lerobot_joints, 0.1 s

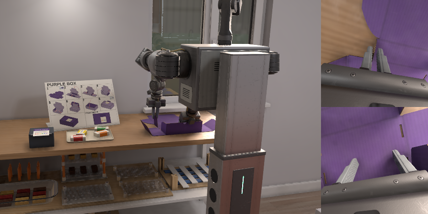R joints 81 2 -119 99 -67 -45 10, 517 -56 18, 52 -1 -85, -3 -100 0, 84. L joints 90 -2 -127 53 -54 14 -29, 661 90 60, 15 -1 -99, -3 -100 0, 12. Torso joints 764. Base. Camera -1328 832 647, 90 -35 -24, -36 -93 3
{"right_j1.pos": 80.7, "right_j2.pos": 2.4, "right_j3.pos": -119.1, "right_j4.pos": 98.8, "right_j5.pos": -67.1, "right_j6.pos": -44.7, "right_j7.pos": 9.6, "right_grip.pos": 76, "left_j1.pos": 89.8, "left_j2.pos": -2.0, "left_j3.pos": -127.1, "left_j4.pos": 53.3, "left_j5.pos": -54.3, "left_j6.pos": 13.8, "left_j7.pos": -29.2, "left_grip.pos": 11, "t1.pos": 763.6, "forward.pos": 0.0, "left.pos": 0.0, "turn_left.pos": 0.0}

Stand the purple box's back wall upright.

{"right_j1.pos": 79.9, "right_j2.pos": 2.7, "right_j3.pos": -119.9, "right_j4.pos": 97.9, "right_j5.pos": -65.2, "right_j6.pos": -45.1, "right_j7.pos": 7.5, "right_grip.pos": 76, "left_j1.pos": 89.6, "left_j2.pos": -2.3, "left_j3.pos": -127.3, "left_j4.pos": 52.4, "left_j5.pos": -54.2, "left_j6.pos": 14.2, "left_j7.pos": -29.5, "left_grip.pos": 8, "t1.pos": 762.7, "forward.pos": 0.0, "left.pos": 0.0, "turn_left.pos": 0.0}
